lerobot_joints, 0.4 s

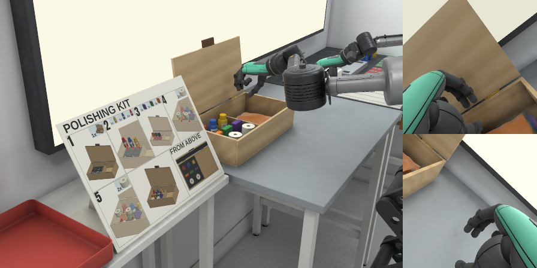R joints 47 78 -51 129 38 -55 56, 491 -251 905, 18 1 -98, 98 9 18, 45, tips 15 17 124, 24 77 125, 6 77 125, -10 40 66, -21 39 59. L joints 86 24 -87 91 22 -69 79, 649 9 937, 38 0 -93, -93 0 -38, 27, tips 15 -26 124, 24 -68 125, 6 -68 125, -10 -40 66, -21 -39 59. Torso joints 235. Base. Camera -60 1272 1439, 52 -74 -42, -82 -58 0
{"right_j1.pos": 47.4, "right_j2.pos": 78.2, "right_j3.pos": -51.3, "right_j4.pos": 129.3, "right_j5.pos": 38.4, "right_j6.pos": -55.4, "right_j7.pos": 55.8, "right_grip.pos": 47, "right_thumb_x.pos": 14.6, "right_thumb_y.pos": 17.0, "right_thumb_z.pos": 124.2, "right_index_x.pos": 23.9, "right_index_y.pos": 76.8, "right_index_z.pos": 125.4, "right_middle_x.pos": 6.4, "right_middle_y.pos": 77.1, "right_middle_z.pos": 125.3, "right_ring_x.pos": -10.1, "right_ring_y.pos": 40.5, "right_ring_z.pos": 65.7, "right_little_x.pos": -21.4, "right_little_y.pos": 38.9, "right_little_z.pos": 59.1, "left_j1.pos": 85.8, "left_j2.pos": 24.0, "left_j3.pos": -87.3, "left_j4.pos": 90.6, "left_j5.pos": 21.5, "left_j6.pos": -69.0, "left_j7.pos": 79.4, "left_grip.pos": 28, "left_thumb_x.pos": 14.7, "left_thumb_y.pos": -25.7, "left_thumb_z.pos": 124.4, "left_index_x.pos": 23.6, "left_index_y.pos": -68.2, "left_index_z.pos": 125.2, "left_middle_x.pos": 6.1, "left_middle_y.pos": -68.0, "left_middle_z.pos": 125.4, "left_ring_x.pos": -9.8, "left_ring_y.pos": -39.9, "left_ring_z.pos": 65.8, "left_little_x.pos": -21.3, "left_little_y.pos": -39.3, "left_little_z.pos": 59.2, "t1.pos": 234.8, "forward.pos": 0.0, "left.pos": 0.0, "turn_left.pos": 0.0}

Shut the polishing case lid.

{"right_j1.pos": 47.4, "right_j2.pos": 78.2, "right_j3.pos": -51.3, "right_j4.pos": 129.4, "right_j5.pos": 38.4, "right_j6.pos": -55.4, "right_j7.pos": 55.8, "right_grip.pos": 47, "right_thumb_x.pos": 14.7, "right_thumb_y.pos": 16.8, "right_thumb_z.pos": 124.2, "right_index_x.pos": 23.8, "right_index_y.pos": 76.5, "right_index_z.pos": 125.4, "right_middle_x.pos": 6.4, "right_middle_y.pos": 76.6, "right_middle_z.pos": 125.3, "right_ring_x.pos": -10.2, "right_ring_y.pos": 40.5, "right_ring_z.pos": 65.9, "right_little_x.pos": -21.1, "right_little_y.pos": 38.9, "right_little_z.pos": 59.1, "left_j1.pos": 85.9, "left_j2.pos": 24.2, "left_j3.pos": -87.1, "left_j4.pos": 91.1, "left_j5.pos": 21.4, "left_j6.pos": -69.4, "left_j7.pos": 79.5, "left_grip.pos": 29, "left_thumb_x.pos": 14.8, "left_thumb_y.pos": -25.5, "left_thumb_z.pos": 124.4, "left_index_x.pos": 23.6, "left_index_y.pos": -68.1, "left_index_z.pos": 125.2, "left_middle_x.pos": 6.0, "left_middle_y.pos": -68.1, "left_middle_z.pos": 125.4, "left_ring_x.pos": -9.9, "left_ring_y.pos": -39.9, "left_ring_z.pos": 65.8, "left_little_x.pos": -21.5, "left_little_y.pos": -39.7, "left_little_z.pos": 58.8, "t1.pos": 234.7, "forward.pos": 0.0, "left.pos": 0.0, "turn_left.pos": 0.0}
